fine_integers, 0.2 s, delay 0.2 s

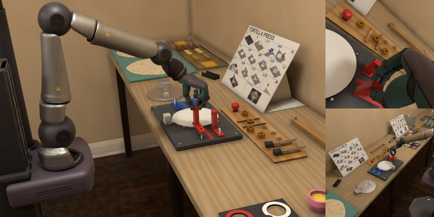R 543 48 123, 1 -3 -100, 100 -5 1, 9, tips 15 33 124, 24 56 126, 6 57 125, -10 43 56, -22 41 51. Base. Camera 119 -1224 682, 21 90 -39, 96 -26 -7
54284,4838,12297,22593,21456,-238,898,1507,3258,12434,2447,5611,12556,650,5700,12523,-1041,4254,5574,-2193,4148,5071,0,0,0

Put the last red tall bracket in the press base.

54289,4785,11525,22592,21446,-227,0,1755,5056,11833,2257,4807,12253,605,4924,12193,-1064,4279,5542,-2120,4064,5122,7,10,0
